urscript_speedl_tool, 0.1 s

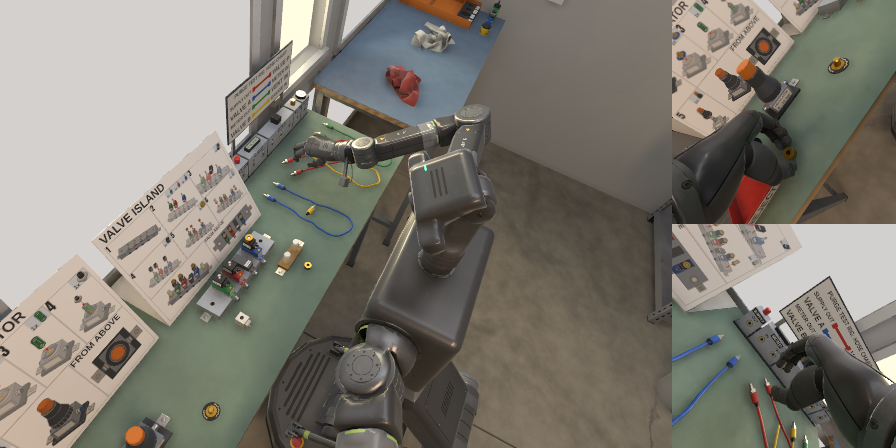R 65 958 951, -32 88 36, -90 -39 16, 28, tips 15 25 125, 24 68 125, 6 68 125, -10 40 66, -22 39 60. L -160 1045 42, 0 100 0, 65 1 -76, 26, tips 15 -26 125, 24 -68 125, 6 -67 126, -10 -40 66, -21 -39 60. Base. Camera 1065, 14 79 59, 99 -17 0

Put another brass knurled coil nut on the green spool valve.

speedl(in_tool([0.000, 0.000, 0.000, 0.00, 0.00, 0.00]), a=5) # right
rq_move(180) # right
set_thumb([0.000, 0.000, 0.000]) # right
set_index([0.000, 0.000, 0.000]) # right
set_middle([0.000, 0.000, 0.000]) # right
set_ring([0.000, 0.000, 0.000]) # right
set_little([0.000, 0.000, 0.000]) # right
speedl(in_tool([0.000, 0.004, 0.013, 0.00, 0.00, 0.00]), a=5) # left
rq_move(212) # left
set_thumb([0.001, 0.000, -0.009]) # left
set_index([0.001, -0.048, 0.001]) # left
set_middle([0.000, -0.028, -0.009]) # left
set_ring([0.000, 0.000, -0.010]) # left
set_little([0.000, 0.000, 0.000]) # left
set_base([0.000, 0.000, 0.00])
